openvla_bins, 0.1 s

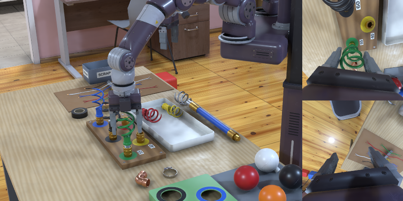R 77 -244 2126, 4 92 40, -47 37 -80, 94. L -74 87 1544, 5 91 40, 100 -8 6, 67. Camera 803, -4 -92 -40

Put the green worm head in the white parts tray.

128 128 128 128 128 128 255 128 128 128 130 170 146 181
